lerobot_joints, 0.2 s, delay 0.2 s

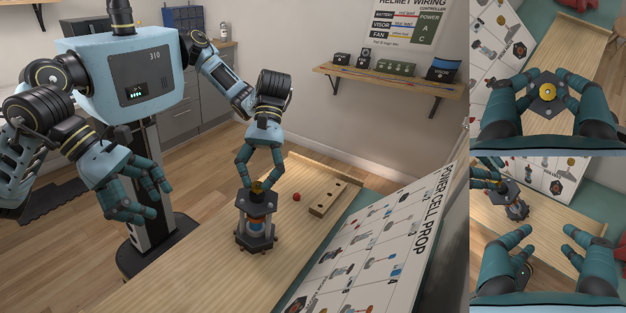R joints 18 42 7 131 60 -96 94, 480 -256 229, 59 32 -74, 48 -88 0, 45, tips 19 -31 131, 19 30 131, -19 30 131, -19 -30 131. L joints 51 7 -36 87 53 -82 72, 570 -60 196, 29 -63 -72, -91 -42 0, 21, tips 19 19 131, 19 -19 131, -19 -20 131, -19 21 131. Torso joints 691. Base. Camera 814 -416 553, -54 63 -56, 76 65 -1
{"right_j1.pos": 17.6, "right_j2.pos": 42.1, "right_j3.pos": 6.7, "right_j4.pos": 130.7, "right_j5.pos": 60.5, "right_j6.pos": -96.3, "right_j7.pos": 93.6, "right_grip.pos": 40, "right_thumb_x.pos": 18.6, "right_thumb_y.pos": -30.6, "right_thumb_z.pos": 131.3, "right_index_x.pos": 18.6, "right_index_y.pos": 30.4, "right_index_z.pos": 131.2, "right_middle_x.pos": -18.6, "right_middle_y.pos": 30.0, "right_middle_z.pos": 130.9, "right_ring_x.pos": -18.6, "right_ring_y.pos": -30.2, "right_ring_z.pos": 130.9, "left_j1.pos": 51.5, "left_j2.pos": 6.7, "left_j3.pos": -36.1, "left_j4.pos": 86.7, "left_j5.pos": 53.2, "left_j6.pos": -81.8, "left_j7.pos": 72.3, "left_grip.pos": 19, "left_thumb_x.pos": 18.6, "left_thumb_y.pos": 18.7, "left_thumb_z.pos": 131.1, "left_index_x.pos": 18.6, "left_index_y.pos": -18.7, "left_index_z.pos": 131.4, "left_middle_x.pos": -18.6, "left_middle_y.pos": -20.0, "left_middle_z.pos": 131.4, "left_ring_x.pos": -18.6, "left_ring_y.pos": 20.5, "left_ring_z.pos": 131.4, "t1.pos": 691.0, "forward.pos": 0.0, "left.pos": 0.0, "turn_left.pos": 0.0}

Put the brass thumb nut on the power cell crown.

{"right_j1.pos": 17.7, "right_j2.pos": 42.1, "right_j3.pos": 6.7, "right_j4.pos": 130.6, "right_j5.pos": 60.5, "right_j6.pos": -96.3, "right_j7.pos": 93.5, "right_grip.pos": 40, "right_thumb_x.pos": 18.6, "right_thumb_y.pos": -30.1, "right_thumb_z.pos": 131.2, "right_index_x.pos": 18.6, "right_index_y.pos": 30.5, "right_index_z.pos": 131.1, "right_middle_x.pos": -18.6, "right_middle_y.pos": 29.8, "right_middle_z.pos": 130.6, "right_ring_x.pos": -18.6, "right_ring_y.pos": -29.9, "right_ring_z.pos": 130.9, "left_j1.pos": 50.8, "left_j2.pos": 6.8, "left_j3.pos": -36.3, "left_j4.pos": 86.5, "left_j5.pos": 52.9, "left_j6.pos": -81.0, "left_j7.pos": 71.8, "left_grip.pos": 26, "left_thumb_x.pos": 18.6, "left_thumb_y.pos": 24.7, "left_thumb_z.pos": 131.1, "left_index_x.pos": 18.6, "left_index_y.pos": -24.7, "left_index_z.pos": 131.4, "left_middle_x.pos": -18.6, "left_middle_y.pos": -13.0, "left_middle_z.pos": 128.5, "left_ring_x.pos": -18.6, "left_ring_y.pos": 12.3, "left_ring_z.pos": 128.3, "t1.pos": 691.0, "forward.pos": -0.1, "left.pos": 0.1, "turn_left.pos": 0.0}
